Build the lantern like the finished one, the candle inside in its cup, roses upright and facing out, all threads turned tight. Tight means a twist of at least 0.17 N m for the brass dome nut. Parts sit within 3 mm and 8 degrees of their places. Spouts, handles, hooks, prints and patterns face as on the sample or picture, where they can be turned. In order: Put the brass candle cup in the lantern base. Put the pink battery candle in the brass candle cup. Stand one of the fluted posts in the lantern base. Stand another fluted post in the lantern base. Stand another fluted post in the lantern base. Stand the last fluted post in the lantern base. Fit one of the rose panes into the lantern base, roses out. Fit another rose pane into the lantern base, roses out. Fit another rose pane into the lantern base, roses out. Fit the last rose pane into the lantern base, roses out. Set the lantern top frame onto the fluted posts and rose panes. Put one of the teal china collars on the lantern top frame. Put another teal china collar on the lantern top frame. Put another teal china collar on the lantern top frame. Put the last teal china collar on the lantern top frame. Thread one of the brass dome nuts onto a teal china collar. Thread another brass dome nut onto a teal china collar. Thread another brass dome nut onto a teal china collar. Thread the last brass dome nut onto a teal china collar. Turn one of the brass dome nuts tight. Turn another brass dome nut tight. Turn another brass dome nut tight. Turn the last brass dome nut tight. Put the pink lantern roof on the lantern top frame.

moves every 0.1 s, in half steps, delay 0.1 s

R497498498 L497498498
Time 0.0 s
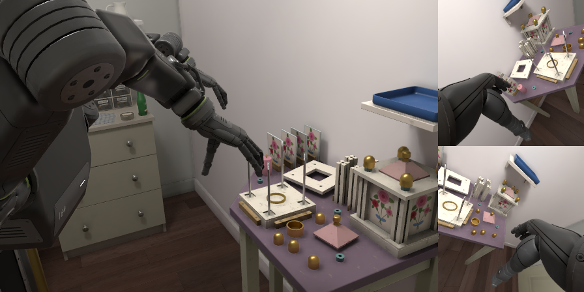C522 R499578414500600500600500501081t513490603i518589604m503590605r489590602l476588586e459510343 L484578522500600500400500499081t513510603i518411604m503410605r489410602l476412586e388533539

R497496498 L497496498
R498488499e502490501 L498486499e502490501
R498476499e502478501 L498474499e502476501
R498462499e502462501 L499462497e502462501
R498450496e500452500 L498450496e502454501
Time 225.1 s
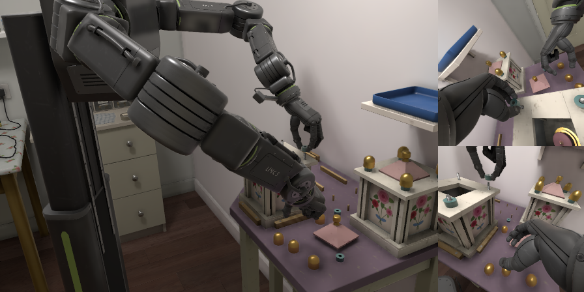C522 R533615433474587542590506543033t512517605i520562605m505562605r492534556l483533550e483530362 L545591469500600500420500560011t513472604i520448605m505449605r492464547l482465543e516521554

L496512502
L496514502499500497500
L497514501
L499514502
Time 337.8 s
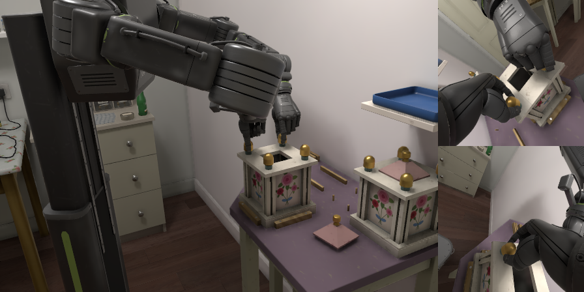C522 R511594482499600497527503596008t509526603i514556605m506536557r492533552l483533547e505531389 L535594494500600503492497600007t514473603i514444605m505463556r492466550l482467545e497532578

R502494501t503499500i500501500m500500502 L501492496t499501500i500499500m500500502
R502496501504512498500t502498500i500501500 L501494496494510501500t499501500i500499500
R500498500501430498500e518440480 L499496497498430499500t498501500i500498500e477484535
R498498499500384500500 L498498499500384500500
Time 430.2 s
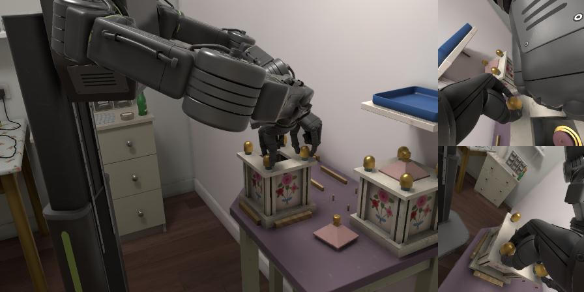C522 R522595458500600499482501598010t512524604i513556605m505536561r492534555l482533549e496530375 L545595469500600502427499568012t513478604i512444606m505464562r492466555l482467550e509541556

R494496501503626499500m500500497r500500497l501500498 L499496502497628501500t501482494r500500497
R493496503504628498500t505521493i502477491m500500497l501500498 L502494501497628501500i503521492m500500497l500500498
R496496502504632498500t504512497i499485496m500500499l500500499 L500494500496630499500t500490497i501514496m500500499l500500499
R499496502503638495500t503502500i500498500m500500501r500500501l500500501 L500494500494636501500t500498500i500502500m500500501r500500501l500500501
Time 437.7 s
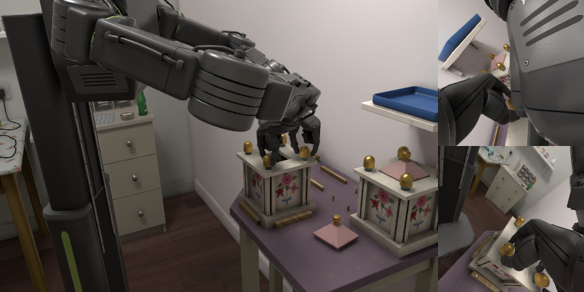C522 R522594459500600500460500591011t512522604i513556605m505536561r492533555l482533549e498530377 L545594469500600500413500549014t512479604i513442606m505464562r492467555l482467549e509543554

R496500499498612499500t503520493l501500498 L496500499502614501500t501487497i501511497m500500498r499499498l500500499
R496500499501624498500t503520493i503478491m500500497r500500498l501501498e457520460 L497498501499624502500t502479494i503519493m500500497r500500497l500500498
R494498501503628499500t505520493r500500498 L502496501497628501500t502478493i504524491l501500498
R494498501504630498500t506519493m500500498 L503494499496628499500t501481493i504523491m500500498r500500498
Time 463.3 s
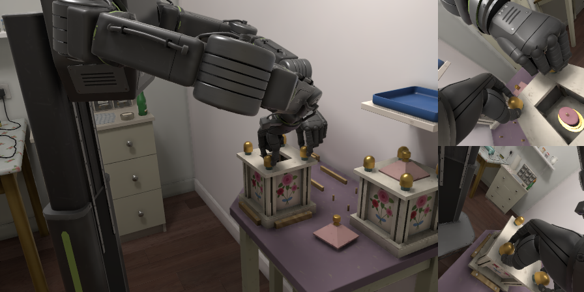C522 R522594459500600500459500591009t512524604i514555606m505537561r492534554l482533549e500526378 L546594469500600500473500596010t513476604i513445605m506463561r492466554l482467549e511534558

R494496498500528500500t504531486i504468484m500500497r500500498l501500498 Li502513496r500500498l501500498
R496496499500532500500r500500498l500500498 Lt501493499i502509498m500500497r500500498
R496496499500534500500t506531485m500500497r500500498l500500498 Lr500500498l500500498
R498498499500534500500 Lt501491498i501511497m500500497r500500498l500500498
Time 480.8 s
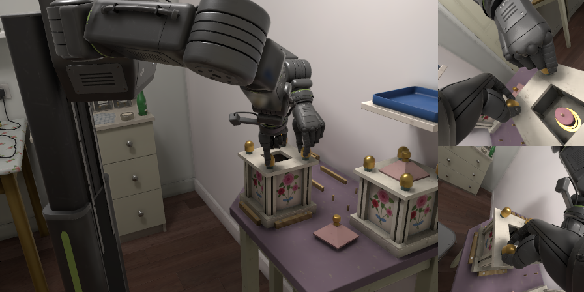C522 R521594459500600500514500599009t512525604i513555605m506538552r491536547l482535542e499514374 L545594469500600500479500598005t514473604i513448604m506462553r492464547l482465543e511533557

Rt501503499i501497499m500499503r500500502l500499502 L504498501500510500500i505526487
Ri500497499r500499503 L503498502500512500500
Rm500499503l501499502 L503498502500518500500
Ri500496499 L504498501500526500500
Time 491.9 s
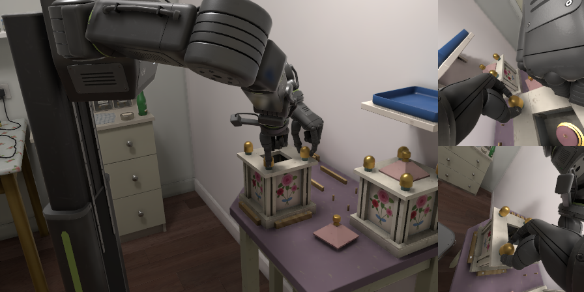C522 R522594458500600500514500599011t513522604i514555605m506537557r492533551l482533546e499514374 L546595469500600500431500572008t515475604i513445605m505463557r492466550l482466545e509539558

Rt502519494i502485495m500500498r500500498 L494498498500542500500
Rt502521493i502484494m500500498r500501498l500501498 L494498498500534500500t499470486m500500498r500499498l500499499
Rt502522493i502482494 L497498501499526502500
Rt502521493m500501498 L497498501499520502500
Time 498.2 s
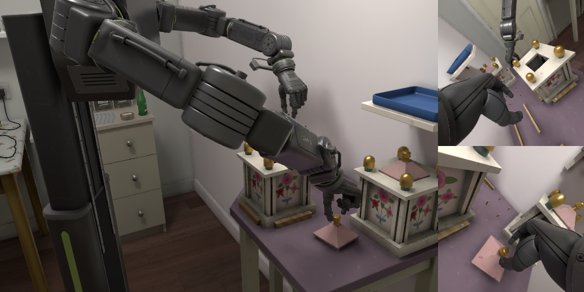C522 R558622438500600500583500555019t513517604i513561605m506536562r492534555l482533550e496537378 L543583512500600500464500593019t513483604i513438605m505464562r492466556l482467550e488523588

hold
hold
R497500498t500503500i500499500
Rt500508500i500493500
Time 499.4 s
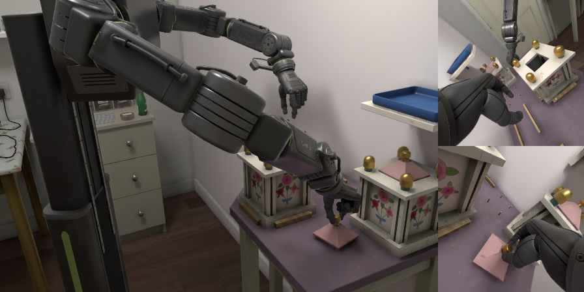C522 R558624438500600500583500555005t513527604i513552604m506536559r492534553l482533548e496539379 L543583512500600500464500593019t513483604i513438605m505464562r492466556l482467550e488523588

R497464501t501506499i501495499r500500498l500500498
R498430499t500504499i500496499m500500497r500500498l500500498
R497398501r500500498e505438474
R495374504t501506498i501494498m500501498r500501498l500501499e502420468
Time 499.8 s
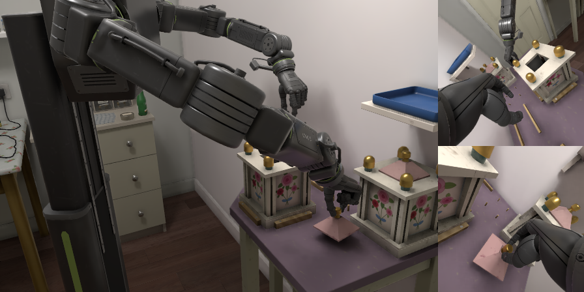C522 R558617438500600500583500555006t513527604i513553605m506536556r492534550l482533545e496536377 L543583512500600500464500593019t513483604i513438605m505464562r492466556l482467550e488523588

R489362510t501508498i501492498l500501499
R481360518500502500500t501510497i502491497m500501499r500501498l500501499
R473360530500504500500t501511497i502490497m500501499l500501499
R459370547499506502500t501512496i502488496l500501499e503442492
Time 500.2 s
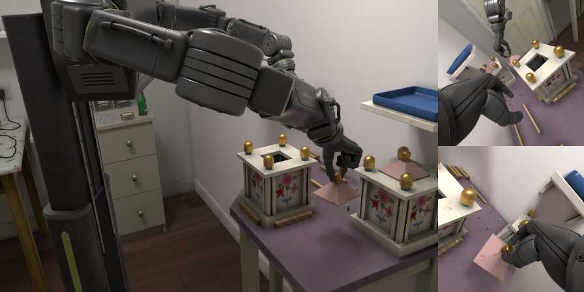C522 R557595440501600500584499554006t513527604i513553605m506537554r492535548l482534544e495523372 L543583512500600500464500593019t513483604i513438605m505464562r492466556l482467550e488523588

R448380561501508503500t501513496m500500499r499501499l500501499e511444505
R435398577501510503500i501487496
R426418590500512500500
R417444601500514500500
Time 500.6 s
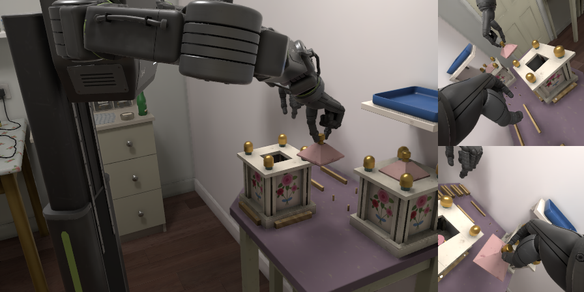C522 R548576450500600500586500550005t513527604i513553605m506538553r491536547l482535543e496514371 L543583512500600500464500593019t513483604i513438605m505464562r492466556l482467550e488523588

R413470608500514500500
R411504607500514500500
R418530599500514500500e552522596
R438556572e539518578
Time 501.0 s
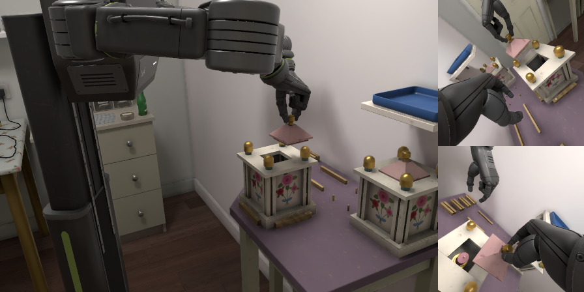C522 R534572468500600499590500543005t513527604i513552605m506538553r491536547l482535543e504514381 L543583512500600500464500593019t513483604i513438605m505464562r492466556l482467550e488523588

R464568541502506501500e523522553
R483560515
R492542502
R497522498
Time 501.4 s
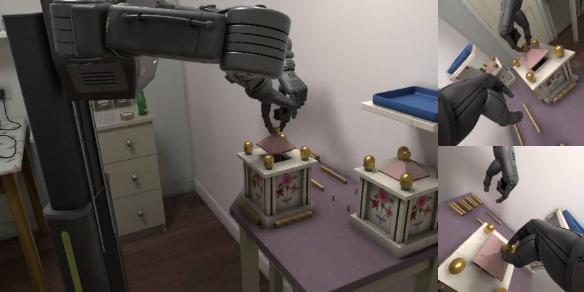C522 R528582476500600500592501540005t513527604i513552605m506538553r491536547l482535543e509518392 L543583512500600500464500593019t513483604i513438605m505464562r492466556l482467550e488522588

Rt501508498i502492498
Rt501505499i501496499
Rm500500501
Rr500500501l500499501
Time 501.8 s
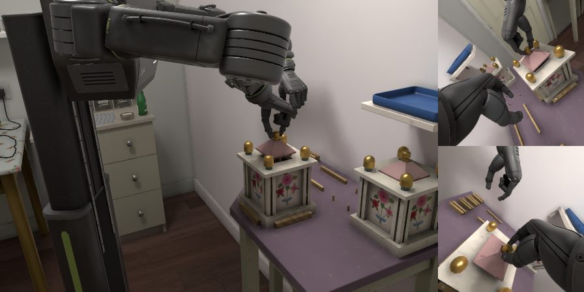C522 R528584475499600500592501540006t513527604i513553605m506538553r491536547l482535543e509520392 L543583512500600500464500593019t513483604i513438605m505464562r492466556l482467550e488522588

hold
Ri500493498m500500501
hold
R498498496
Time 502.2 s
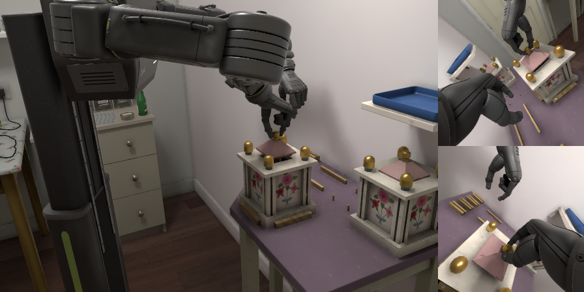C522 R528584475499600500592501540006t513527604i513553605m506538554r491536548l481534544e509520392 L543583512500600500464500593019t513483604i513438605m505464562r492466556l482467550e488522588

hold
hold
hold
R498500496501500498500
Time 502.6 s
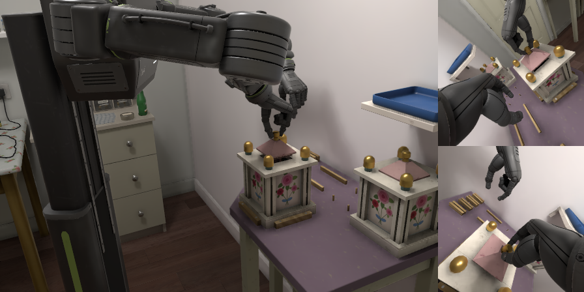C522 R528584475499600500592501540006t513527604i513553605m506538554r491536548l481534544e509520392 L543583512500600500464500593019t513483604i513438605m505464562r492466556l482467550e488522588

R498504496501498498500
R496508495
R496512495
R498514496
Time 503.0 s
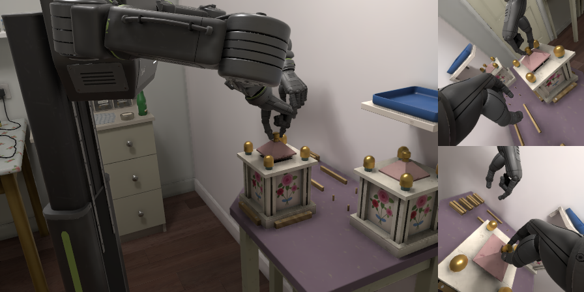C522 R528585475500600500592500540006t513527604i513553605m506538554r491536548l481534544e508521392 L543583512500600500464500593019t513483604i513438605m505464562r492466556l482467550e488522588

R499514497
R498512499t500506498
R497510498
R497508498t499508498i501492498l501500500
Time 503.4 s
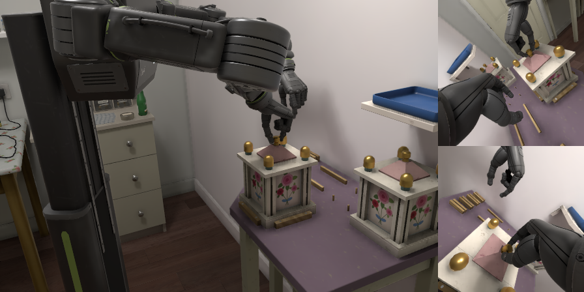C522 R529588475500600500591500540006t513527604i513553605m506538554r491536548l481534544e508522392 L543583512500600500464500593019t513483604i513438605m505464562r492466556l482467550e488522588

Rt500509497i502491497
Rt501511497i502489497m500500499r500500499l500500499
R498498499t501513496i502487496
Rt501513496r500501499
hold
Rl501501500
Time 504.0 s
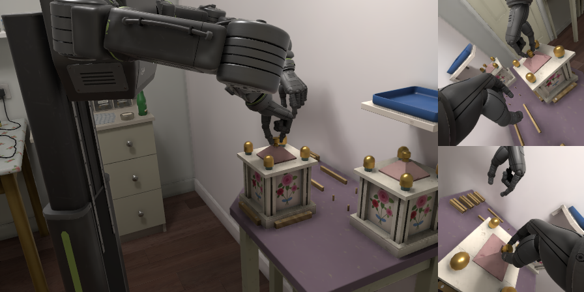C522 R528588475500600500592500540005t513527604i513552605m506537553r491536547l481534543e508523392 L543583512500600500464500593019t513483604i513438605m505464562r492466556l482467550e488522588

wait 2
R497500498t501511496i502489496
Rt500505499i501495499
Rt500499500i500501500
Rt500499500
Rt500498500i500502500
Rt500498500i500502500
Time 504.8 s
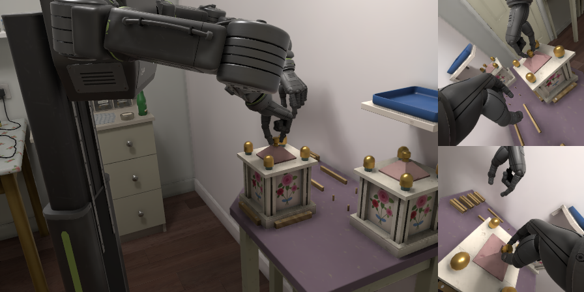C522 R528588475500600500591500540008t513525604i513554605m506537553r491536547l482535543e508523392 L543583512500600500464500593019t513483604i513438605m505464562r492466556l482467550e488522588

Rt500495500i500504500
Rm500499504r500500501l500499501
Rm500499506r500497503l501498503
Rt500498500i500501500m499499506r500498506l501498505
Ri500501500m499500505r500499504l500499504
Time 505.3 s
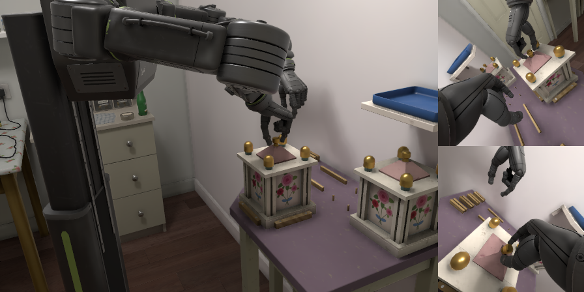C522 R528588475500600500591500540014t513521604i513558605m506536557r491536549l482534544e508523392 L543583512500600500464500593019t513483604i513438605m505464562r492466556l482467550e488522588

R498486496m500500502r500500502l500500503
R498472492m500500502r500500502
R497458465l500500501
R494450429r500500502l500500501
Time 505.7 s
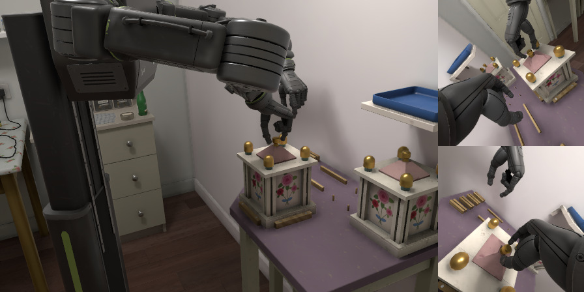C522 R528587474500600500591500540015t512520604i513559605m505536561r492534553l482533549e508522391 L543583512500600500464500593019t513483604i513438605m505464562r492466556l482467550e488522588

R491448396e446456396
R490448376e428450381
R489450371e414452384
R489454375e405458390
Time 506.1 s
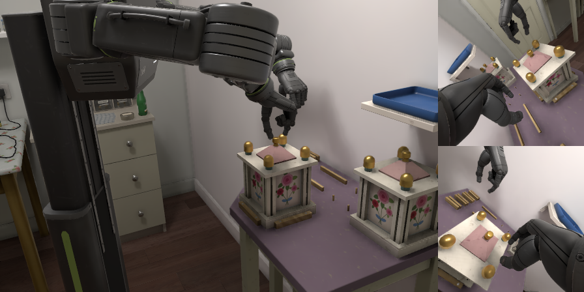C522 R528578460500600501591499540015t512520604i513559605m505536562r492534555l482533549e501515377 L543583512500600500464500593019t513483604i513438605m505464562r492466556l482467550e488522588

R489462397500500500500e411466413 Le505500496
R492472425
R494482455
hold
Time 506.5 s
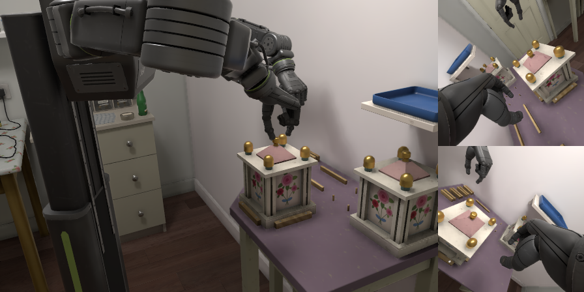C522 R526572442501600501591499541015t512520604i513559605m505536562r492534555l482533550e486509361 L543583512500600500464500593019t513483604i513438605m505464562r492466556l482467550e488522588

hold
hold
hold
hold
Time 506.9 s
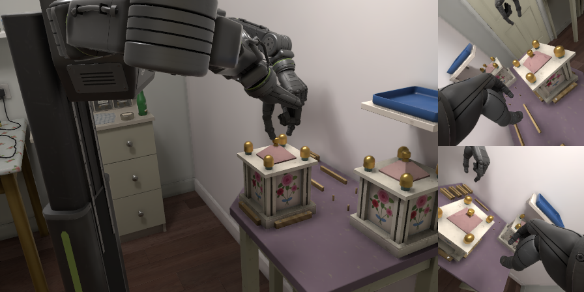C522 R526571440500600501591499540015t512520604i513559605m505536562r492534555l482533550e483509359 L543583512500600500464500593019t513483604i513438605m505464562r492466556l482467550e488522588

hold
hold
R499500502
hold
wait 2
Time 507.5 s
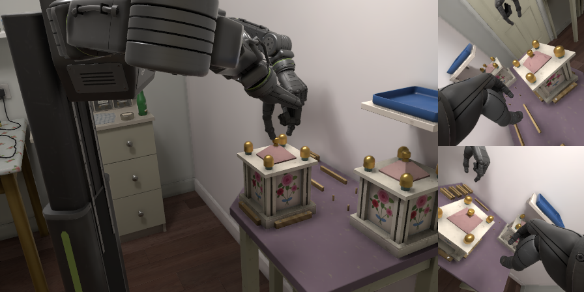C522 R526571440500600501591499540015t512520604i513559605m505536562r492534555l482533550e484509359 L543583512500600500464500593019t513483604i513438605m505464562r492466556l482467550e488522588

hold
hold
hold
hold
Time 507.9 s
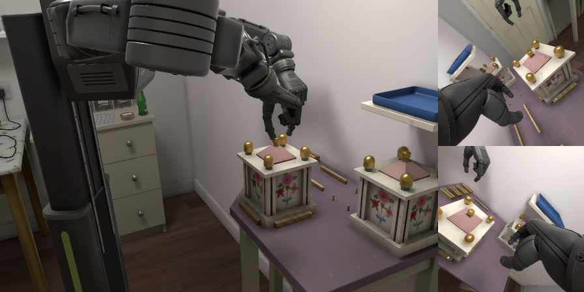C522 R526571440500600501591499540015t512520604i513559605m505536562r492534555l482533550e484509359 L543583512500600500464500593019t513483604i513438605m505464562r492466556l482467550e488522588

hold
hold
hold
hold
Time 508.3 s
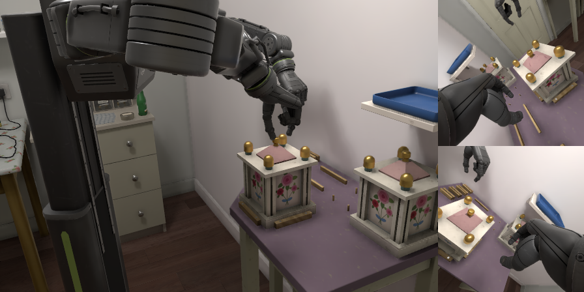C522 R526571440500600501591499540015t512520604i513559605m505536562r492534555l482533550e484509359 L543583512500600500464500593019t513483604i513438605m505464562r492466556l482467550e488522588

done
